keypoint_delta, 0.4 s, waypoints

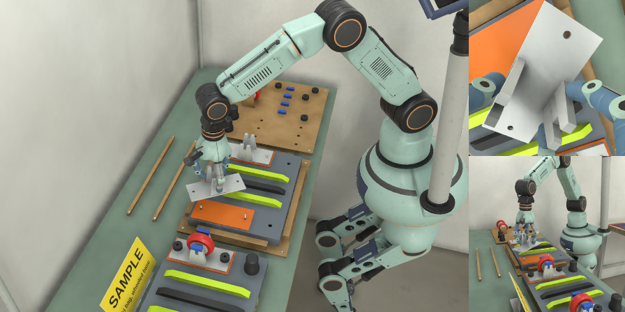R -48 958 956, -1 100 0, -31 -1 95, 58, tips 0 -50 146, 26 14 149, -27 15 149. Base. Camera 1074, 1 68 73, 100 -1 0

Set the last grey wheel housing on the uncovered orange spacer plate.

R527510453463500513541500488t500504500i493497498m507497498 B500500500
